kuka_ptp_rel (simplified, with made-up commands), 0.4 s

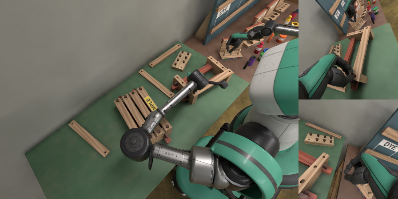R joints 82 116 -81 124 91 -40 25, 405 -438 111, 6 23 -97, 98 -19 1, 0, tips 11 39 125, 21 51 122, 6 44 64, -10 43 56, -22 42 51. L joints 95 36 -83 129 68 -66 38, 368 -54 136, 0 1 -100, -52 85 0, 2, tips 15 -37 124, 24 -54 126, 6 -55 126, -10 -40 66, -21 -39 60. Torso joints 203. Base. Camera 157 421 828, 41 -32 -85, -69 -72 -6

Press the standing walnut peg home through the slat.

R: SET_thumb({thumb_x 5.5, thumb_y 34.1, thumb_z -20.4})
R: SET_index({index_x 4.9, index_y -31.7, index_z -18.3})
R: SET_middle({middle_x 0.0, middle_y 0.3, middle_z -0.9})
R: SET_ring({ring_x -0.4, ring_y -0.1, ring_z -0.4})
R: SET_little({little_x -0.3, little_y 0.0, little_z 0.4})
L: PTP_REL {A1 -0.88, A2 0.07, A3 -0.75, A4 0.00, A5 -1.38, A6 0.56, A7 0.09}
L: GRIP(0.0)
L: SET_thumb({thumb_x 0.6, thumb_y -6.4, thumb_z -1.9})
L: SET_index({index_x -0.3, index_y 4.0, index_z -1.3})
L: SET_middle({middle_x -0.5, middle_y 4.0, middle_z -1.8})
